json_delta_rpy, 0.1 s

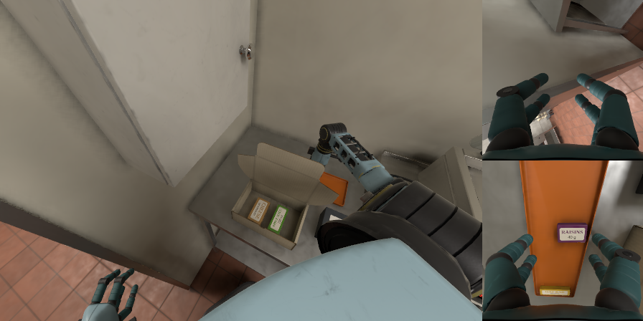R 364 -574 95, 0 0 -100, -58 81 0, 85, tips 19 -51 131, 19 50 131, -19 51 131, -19 -51 131. L 332 199 156, 72 -38 -58, -51 26 -82, 40, tips 19 28 131, 19 -28 131, -19 -28 131, -19 28 131. Base. Head -31 50. Camera 117 -41 752, 54 -33 -77, -52 -85 0

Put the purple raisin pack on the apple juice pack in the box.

{"right": {"position": {"x": -4.0, "y": 4.9, "z": -9.5}, "rotation": {"roll": 0.0, "pitch": 0.0, "yaw": -0.7}}}
